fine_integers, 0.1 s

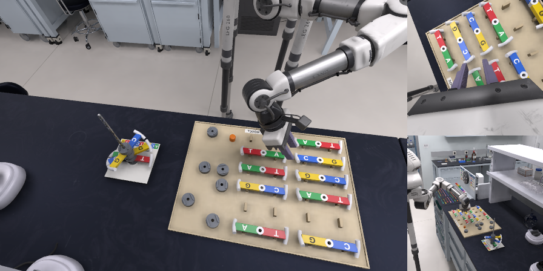R 672 91 92, 16 56 -82, 97 -26 1, 34. Base. Camera 1009 -79 668, -52 -14 -84, -17 98 -6
67153,9144,9188,-21316,-16442,-6880,3358,0,0,0

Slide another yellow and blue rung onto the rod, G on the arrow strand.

66619,13836,8487,-19937,-17729,-6449,3358,-1,6,0
